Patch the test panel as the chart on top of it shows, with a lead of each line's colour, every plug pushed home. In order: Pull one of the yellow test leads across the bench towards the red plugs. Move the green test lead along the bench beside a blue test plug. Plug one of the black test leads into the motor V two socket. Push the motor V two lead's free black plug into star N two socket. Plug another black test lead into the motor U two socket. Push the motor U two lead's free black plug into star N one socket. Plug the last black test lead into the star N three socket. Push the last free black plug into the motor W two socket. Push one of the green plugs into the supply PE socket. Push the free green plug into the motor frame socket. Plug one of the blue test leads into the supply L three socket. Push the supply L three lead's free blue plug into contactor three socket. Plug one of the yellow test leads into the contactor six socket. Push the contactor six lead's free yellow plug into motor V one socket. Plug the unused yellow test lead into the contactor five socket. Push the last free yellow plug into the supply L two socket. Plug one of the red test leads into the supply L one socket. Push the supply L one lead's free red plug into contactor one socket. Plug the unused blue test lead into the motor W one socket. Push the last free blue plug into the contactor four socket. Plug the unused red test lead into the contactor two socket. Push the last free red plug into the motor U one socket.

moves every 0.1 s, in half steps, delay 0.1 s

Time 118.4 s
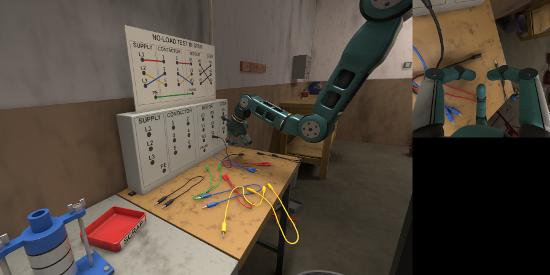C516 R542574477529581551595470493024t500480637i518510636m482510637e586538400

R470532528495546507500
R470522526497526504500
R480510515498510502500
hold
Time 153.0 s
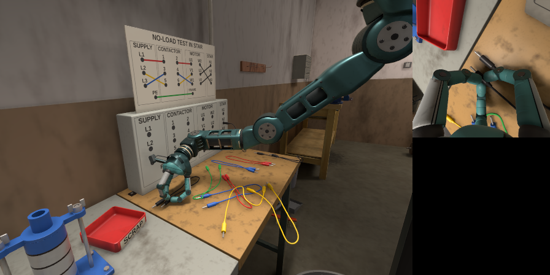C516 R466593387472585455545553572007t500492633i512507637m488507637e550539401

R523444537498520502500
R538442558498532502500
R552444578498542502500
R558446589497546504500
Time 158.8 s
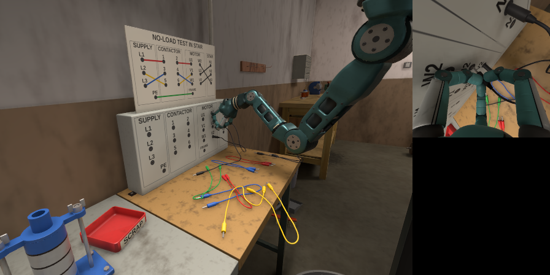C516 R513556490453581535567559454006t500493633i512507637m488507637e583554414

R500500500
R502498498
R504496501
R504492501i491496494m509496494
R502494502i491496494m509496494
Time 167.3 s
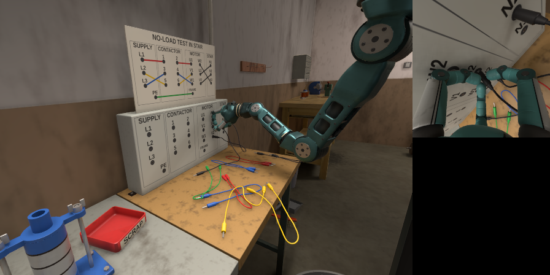C516 R511556491438563546551578464016t500489633i517510638m484509637e589559407

Rt500493504i499499499
R498500500504500503500t500493503
R500502500507500509500t500492504
R505504497510500516500t500492504
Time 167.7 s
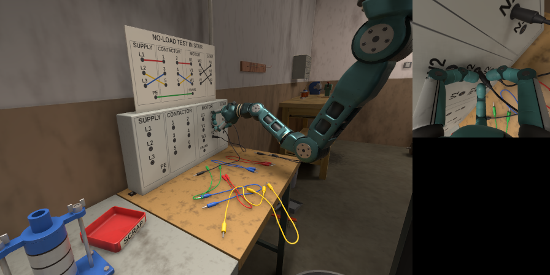C516 R511556491437562547551578464018t500485635i517510637m484509637e589559406

R511506491515500522500
R516508490517500525500t500499501m501500500
R517510490517500525500t500507499i495497500m505497500
R515508492515500524500t500508498
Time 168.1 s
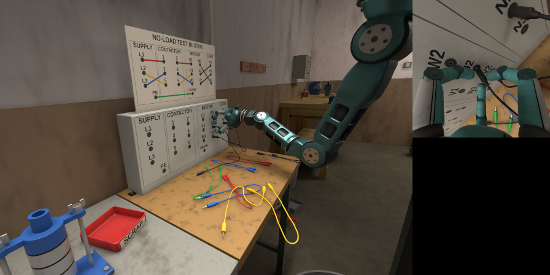C516 R513557489428546553537589474022t500478639i516509637m484509637e595563399

R513506494511500520500t500507498m505497500
Rt500505499i495497500m505497500
Rt500504500i495497500m505497500
Rt500504500i495497500m505497500
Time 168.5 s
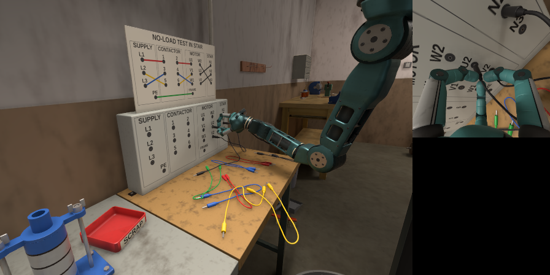C516 R515558488424534555528594480007t500487637i510506637m491505637e597564397

R498498502t500505500i495497500m505497500
R493498505t500505499i495497499m505497499
R489500509t500505500i494497499m501499499
R484500512t500505500i498499499
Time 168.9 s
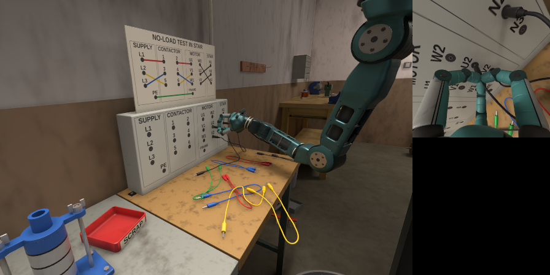C516 R515557489424534555528594480000t500491637i507504638m493504638e597563397

R480502513t500505500
R476504515t500503498i494496495m507496496
R474506517t500507494i486492489m514492489
R476504515i487492490m513492490
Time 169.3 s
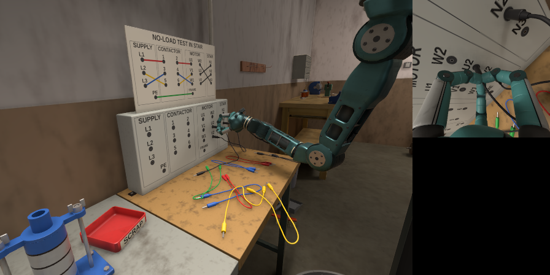C516 R513557490424534555527594480000t500495635i507504637m492505637e595563399

R476504515t500504497i491495494m509495494
R478504515i490494495m510494495
R478504515t500505497i490494494m510494494
Ri489494494m511494494
Rt500506497i488493493m512493493
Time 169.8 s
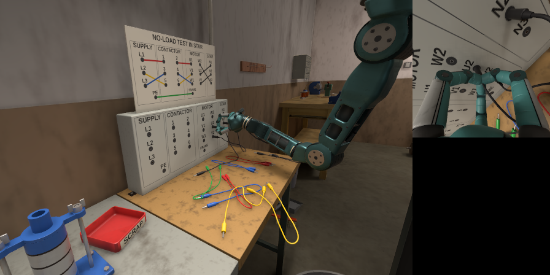C516 R513557490424534555527594480000t500495634i507504635m493504635e595563399

R484504510m512493492
R498504500t500507496i487493492m513493492
R505504495t500505497i489494493m511494493
R507504495t500497499i498499497m502499497
R509500493t500488501i508505499m493504499
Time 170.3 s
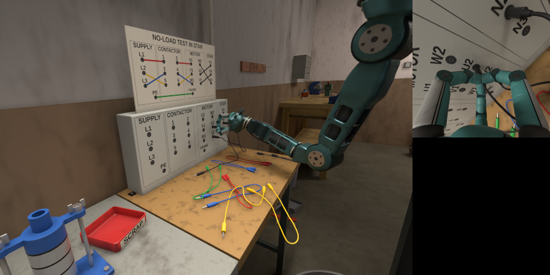C516 R513557490424534555527594480000t500494635i506504636m493504636e596563398

Rt500486502i512507500m489506500
R509500493t500488501i512507500m489507500
R507500495t500495500i507504501m493504501
R511496491i502501501m498501501
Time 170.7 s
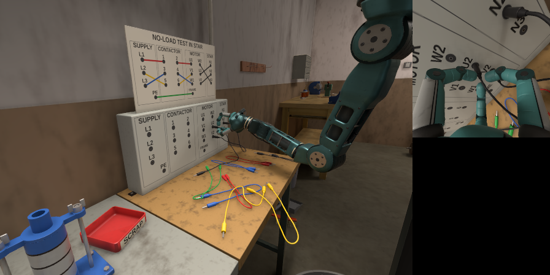C516 R515557488424534555528594480023t500480637i517510636m483510636e597564396

R516486488
R521476483499500496500
R521472483493500489500
R523472483490500484500
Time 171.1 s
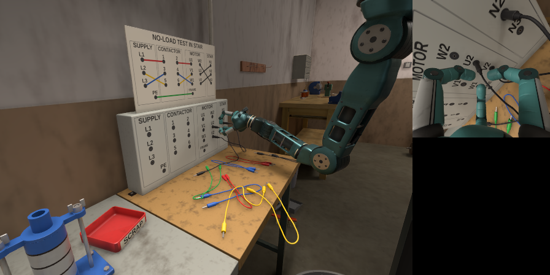C516 R519554486425536555530593479025t500479636i518510637m482510637e599564394

R525470483486500482500
R529466480483500477500
R531460478479500473500
R533460478479502473500
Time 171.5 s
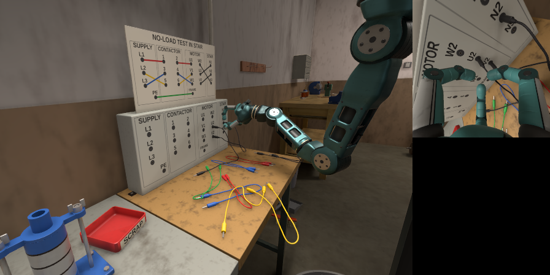C516 R524548481431552550543586470024t500479636i518510637m482510637e598564396

R528470484483502479500
R515486492
R504496499497500495500
hold
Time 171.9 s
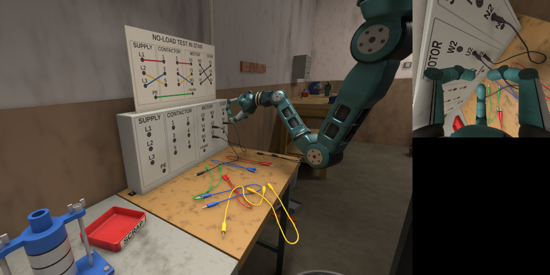C516 R529543478438564545551577462024t500479636i518510637m482510637e596562401

R498500500500500500500
hold
hold
hold
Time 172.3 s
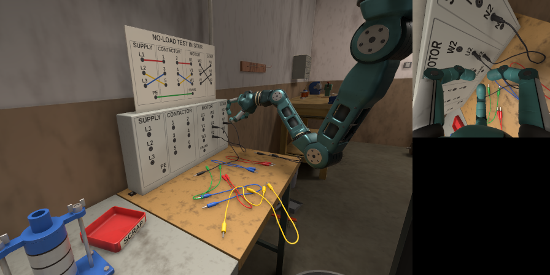C516 R529543479438564545552577462024t500479636i518510637m482510637e596562401

R500498500
R500488500e500488500
R500474500e500472498
R500460500e500458498
R500452498e500454502
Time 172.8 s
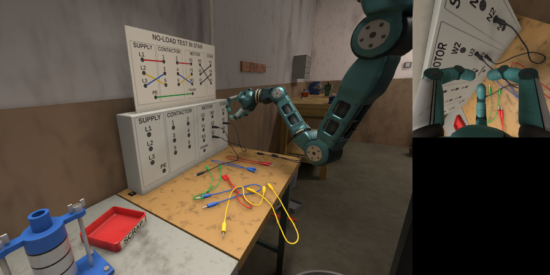C516 R529538479438564545552577462024t500479636i518510637m482510637e596557401

R500446498e497454506
R500448500e497456506
R500454502e500456502
R500456500e500456500
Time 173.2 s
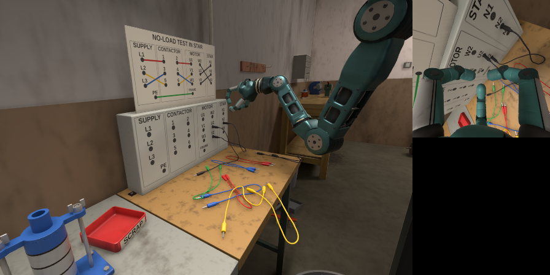C516 R529528478438564545552577462024t500479636i518510637m482510637e596548402

R500456500e500456500
R500458500e500458500
R500458500e500458500
R500458500e500458500
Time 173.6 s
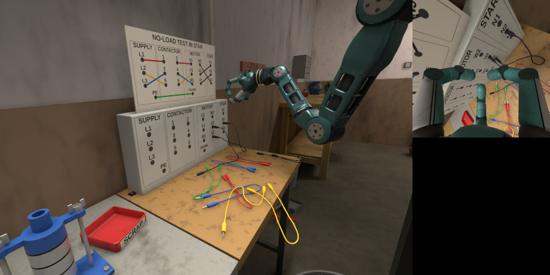C516 R529519478438564545552577462024t500479636i518510637m482510637e596539402

R500460500e500458498
R500460500e500458498
R500458500e500458498
R500458500e500456500
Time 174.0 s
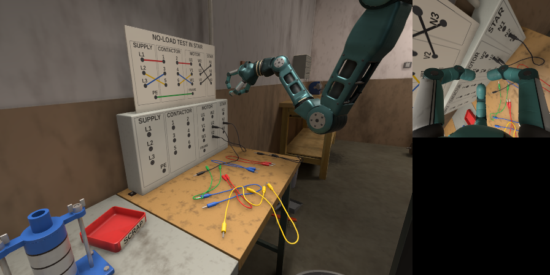C516 R529511478438564545552577462024t500479636i518510637m482510637e596533402

R500462500e503458496
R500474500e503464492
hold
hold
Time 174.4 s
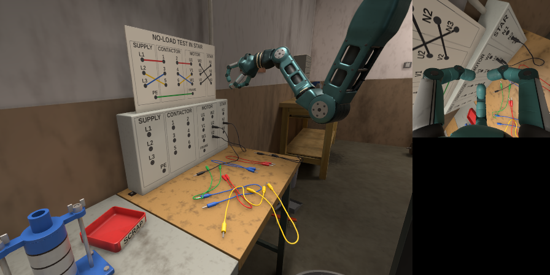C516 R529505479438564545552577462024t500479636i518510637m482510637e596524401

hold
hold
hold
R503504490499488494500
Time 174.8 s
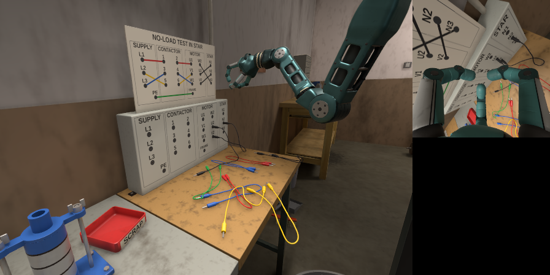C516 R529505479438564545552577462024t500479636i518510637m482510637e596524401

R505512480500474488500
R502524474500456482500
R498536469503444478500
R496544467506438475500
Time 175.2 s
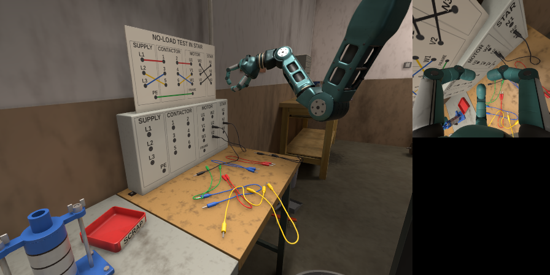C516 R529509474436570532566571475024t500479636i518510637m482510637e597523403

R495550465507438475500
R493552463509438475500
R491554460511438477500
R491554460513438478500
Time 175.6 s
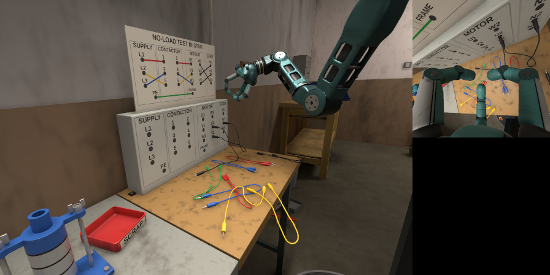C516 R528519466441580509580558513024t500479636i518510637m482510637e596520410

R491556460517440480500
R491558460519440482500
R492560458522440485500
R490566452531446492500
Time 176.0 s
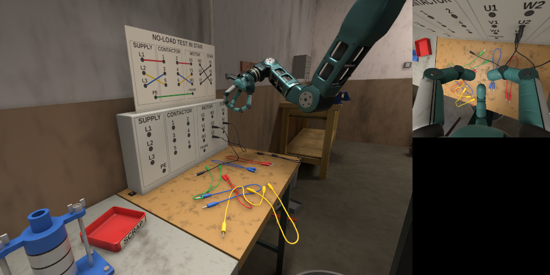C516 R526533456453588496571541558024t500479636i518510637m482510637e591517414

R491572448538454501500
R493574447546458506500
R493570451550460507500
R492566455550458505500
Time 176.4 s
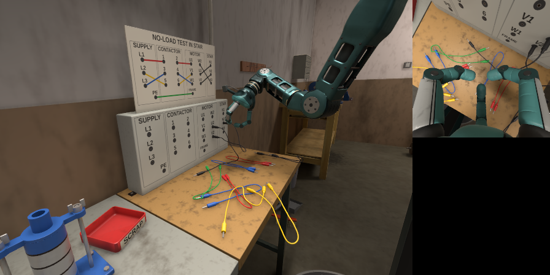C516 R525548446451587508547519586024t500479636i518510637m482510637e593523403

R492564458546456502500
R493560463544452500500
R493558465542448500500
R495556465539446497500
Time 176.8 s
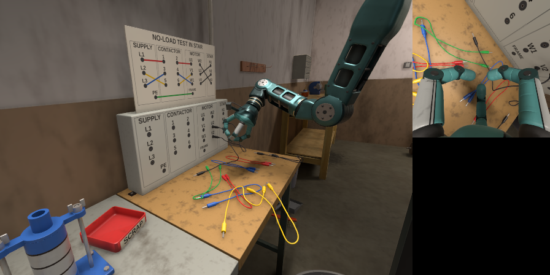C516 R523561438445582517515489598024t500479636i518510637m482510637e596526394

R494556467535444497500
R494554469533440496500
R494554471529438496500
R494554473521436495500
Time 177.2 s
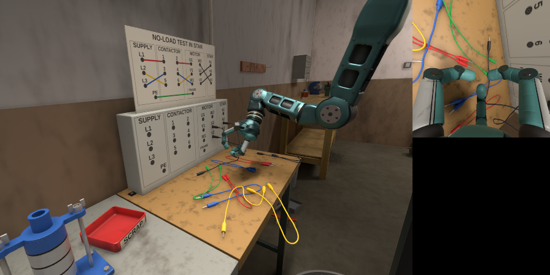C516 R522571432441580514480469593024t500479636i518510637m482510637e596526391

R493554477515436494500
R493554481505436493500
R494554483495440489500
R495540489490458486500
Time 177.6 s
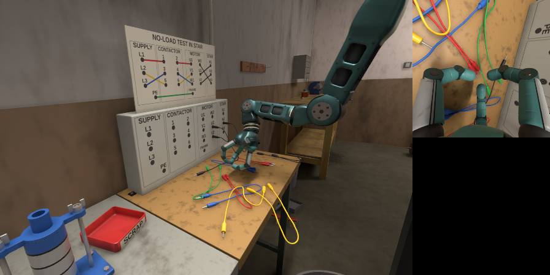C516 R521583427443582494440464572024t500479636i518510637m482510637e591524395

R497526495488480486500
R500512500491494491500
hold
hold
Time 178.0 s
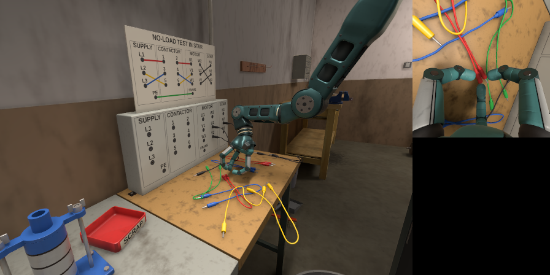C516 R521588426451585480428473564024t500479636i518510637m482510637e582520403

hold
B501500500
B510500500
B525500500
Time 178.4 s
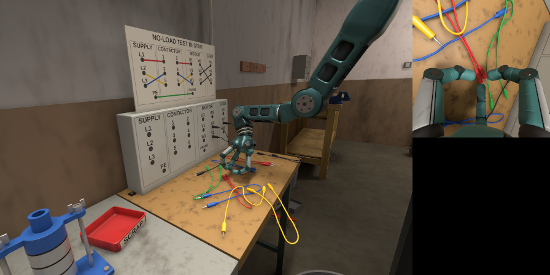C516 R520587426451585480428473564024t500479636i518510637m482510637e581520404

R496502501 B541500500
B550500500
B549500500
B540500500
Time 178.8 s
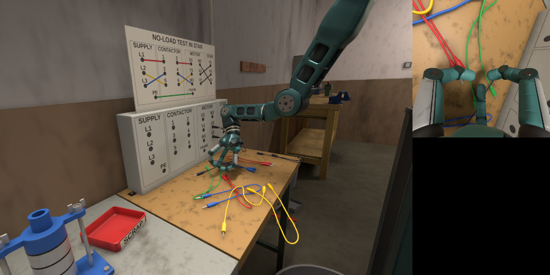C516 R507588435451585480428473564024t500479636i518510637m482510637e570520411

B524500500
hold
hold
hold
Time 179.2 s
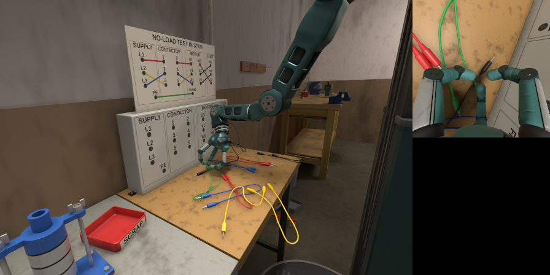C516 R499588440451585480428474564024t500479636i518510637m482510637e561520418

hold
hold
hold
hold
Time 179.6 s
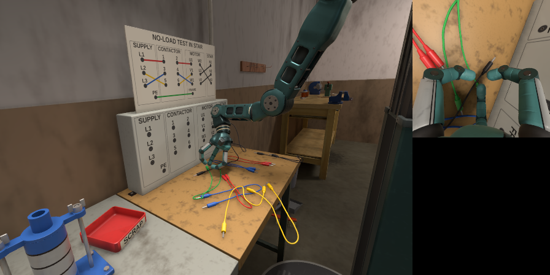C516 R500588440451585480428474564024t500479636i518510637m482510637e561520417

hold
R493498505
R482500514
R482500512
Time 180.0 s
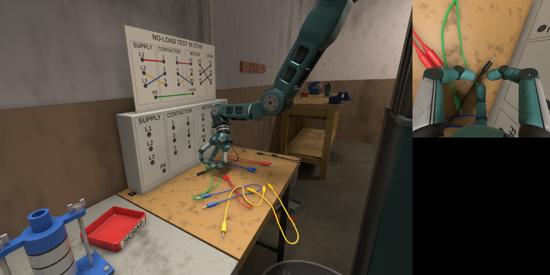C516 R499587441451585480428473564024t500479636i518510637m482510637e561519418

hold
R500500500
hold
hold
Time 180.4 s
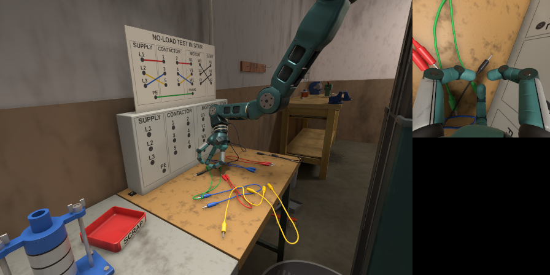C516 R497588442451585480428473564024t500479636i518510637m482510637e559518420

hold
hold
hold
R487506494500502500500
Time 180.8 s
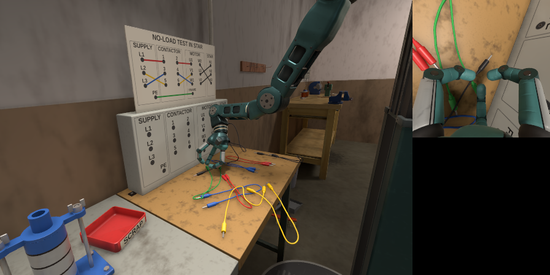C516 R497588442451585480428473564024t500479636i518510637m482510637e559518420

R473512488500506500500
R465516487500506500500
R467516487500506500500
R477520493
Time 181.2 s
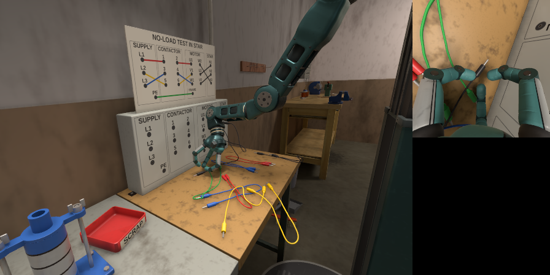C516 R492590440450585482430474567024t500479636i518510637m482510637e556517420

R489526494
R496524499
R498518500t500503500i497499500m503498500
R500512500t500505500i496497500m505497500
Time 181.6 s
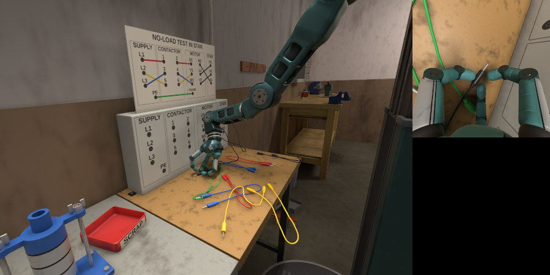C516 R490595439450585482431473568024t500479636i518510637m482510637e552514422

R500510500t500505500
Rt500504500i495497500m504497500
Rt500504500i495497500m504497500
Rt500498500m500500499
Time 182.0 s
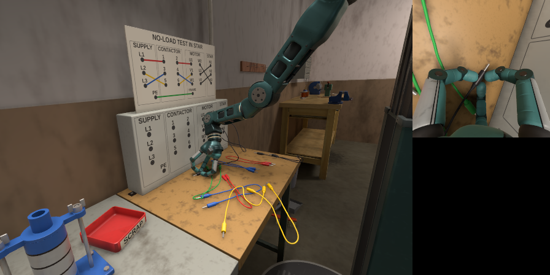C516 R489596440450585483431473567013t500485636i513507637m487508637e551513423

Rt500500499i499499499m501499499
Rt500502498i497498498m504498497
Rt500504498i497498497
Ri497498498
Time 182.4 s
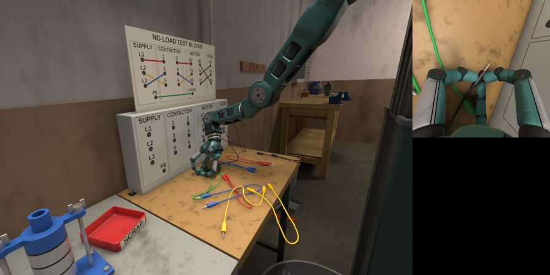C516 R489596440450585483431473567011t500484636i510506635m488507636e551513423

Rm504497498
Rt500504497m505497497
R501498496t500505497m506496497
R503490496i498499500m506495496
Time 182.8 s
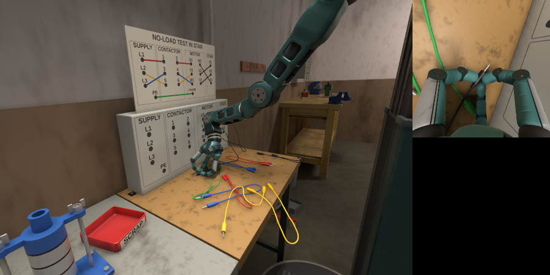C516 R489596440450585483431473567009t500485636i509505634m488507636e551513423

R500480498
R500472500t500504497i501500501m504496497
R504462503502502502500m503496497
R507456505505504505500i502500502m503496497
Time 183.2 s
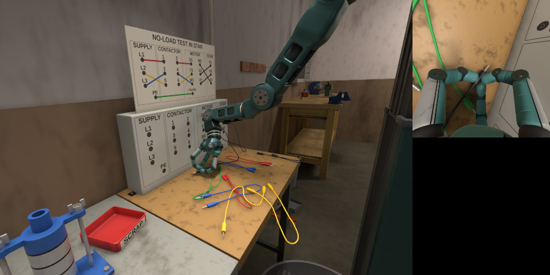C516 R490590439450585483432473568009t500485636i508505634m489507636e554516420

R513452512512510514500m503496497
R518448519521516521500t500505497i500499501m504495496
R530436530527524524500i500499500m504495496
R540422544527532524500i500499500m504495496
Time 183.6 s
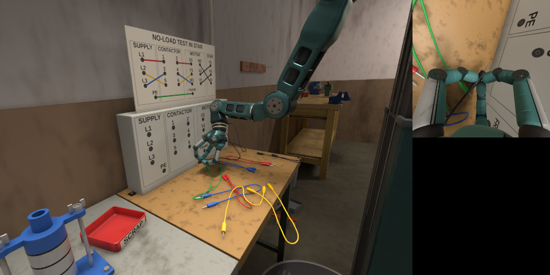C516 R492581443440580496441459569009t500485636i509505636m488507636e563521414

R551418557525536522500t500505496i499498499m505494495
R554422566524536517500t500506496i499498499m505494495
R556428574522536513500i499498499m505494495
R560432579523536511500i499498499m505494495
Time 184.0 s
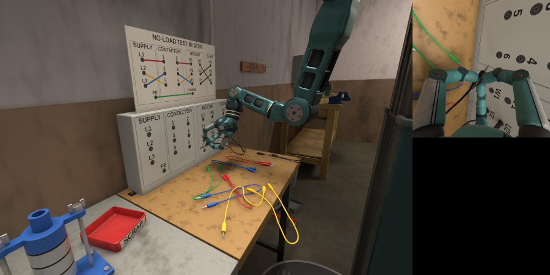C516 R504562457433569529468438572009t500485636i509505635m488507636e577527404

R561436583523534507500i500499500m505494495
R563442585524532501500i500499500m505494495
R564448590523532497500i500499500m505494495
R562454591521532495500i500499500m505493495
